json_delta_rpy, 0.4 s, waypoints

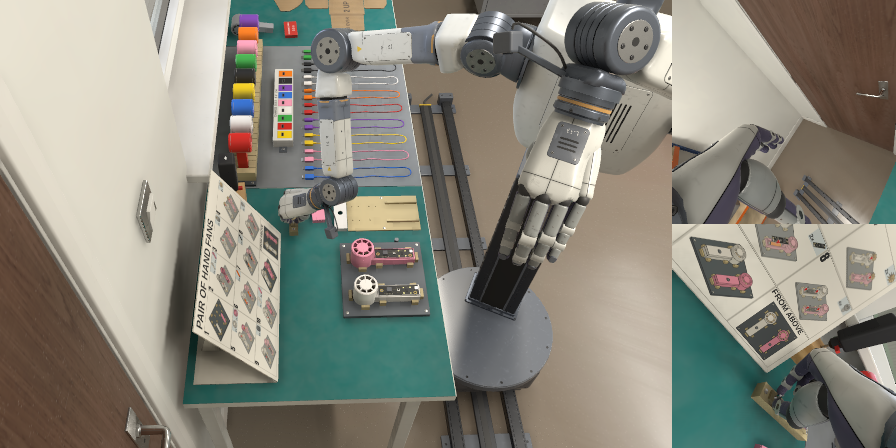R 247 -584 39, -27 -20 -94, 47 -88 5, 0, tips 15 37 124, 16 57 126, 6 44 73, -10 40 65, -21 39 59. L 597 -68 758, 0 0 -100, -100 0 0, 96, tips 15 12 123, 21 -106 124, 4 -106 125, -13 -107 122, -28 -104 102. Base. Camera 1110 -102 1342, -55 -23 -80, -41 91 2

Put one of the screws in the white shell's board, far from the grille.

{"right": {"position": {"x": 0.0, "y": 0.0, "z": 6.0}, "rotation": {"roll": -0.5, "pitch": 0.2, "yaw": 0.0}, "thumb": {"thumb_x": 0.5, "thumb_y": 0.7, "thumb_z": 0.2}, "index": {"index_x": -0.1, "index_y": -1.2, "index_z": -0.9}, "middle": {"middle_x": 0.0, "middle_y": -0.1, "middle_z": -0.2}, "ring": {"ring_x": -0.1, "ring_y": 0.1, "ring_z": 0.6}, "little": {"little_x": 0.0, "little_y": 0.6, "little_z": 0.5}}, "left": {"position": {"x": 0.2, "y": -0.3, "z": 0.9}}, "base": {"forward": 0.5, "left": -0.4, "turn_left": 0.0}}
